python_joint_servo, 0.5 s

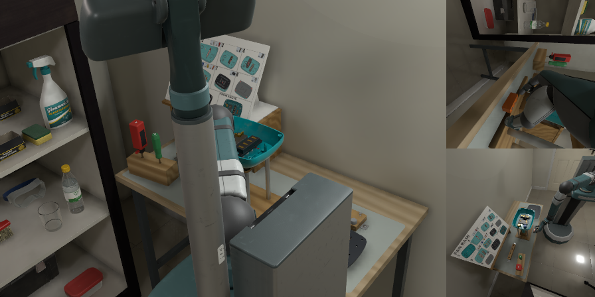R joints 44 78 100 -56 -62, 455 -417 29, 1 -75 -66, 100 1 0, 40, tips 15 9 124, 15 84 126, 7 43 74. Torso joints 716. Base. Camera -495 580 1194, 58 -61 -54, -76 -65 -7
arm.servo_j([0.773, 1.366, 1.737, -0.975, -1.080])
arm.gripper.move(0.040)
arm.move_thumb(0.015, 0.009, 0.124)
arm.move_index(0.015, 0.084, 0.126)
arm.move_middle(0.007, 0.043, 0.074)
torso.move(0.716)
base.move(0.000, 0.000, 0.000)

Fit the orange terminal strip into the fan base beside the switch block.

arm.servo_j([0.772, 1.403, 1.704, -0.982, -1.082])
